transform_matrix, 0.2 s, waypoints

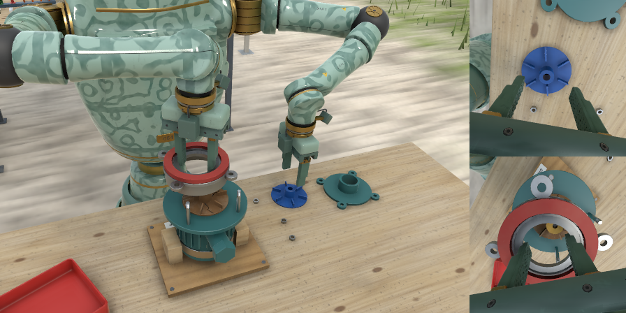R 455 -20 243, 0 0 -100, 63 78 0, 48. L 369 260 78, 1 0 -100, 100 -1 1, 64. Base. Camera 1072 -221 720, -74 34 -58, 39 92 4
right matrix: -0.775 0.631 0.002 0.455 0.631 0.775 -0.005 -0.020 -0.004 -0.003 -1.000 0.243; gripper: 0.048
left matrix: 0.012 1.000 0.012 0.369 1.000 -0.012 0.001 0.260 0.001 0.012 -1.000 0.078; gripper: 0.064
base: 0.000 0.000 0.000

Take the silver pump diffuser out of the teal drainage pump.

right matrix: -0.780 0.626 -0.002 0.443 0.626 0.780 0.000 -0.070 0.001 -0.001 -1.000 0.245; gripper: 0.060
left matrix: 0.010 1.000 0.011 0.368 1.000 -0.010 -0.001 0.259 -0.001 0.011 -1.000 0.078
base: 0.000 0.000 0.001
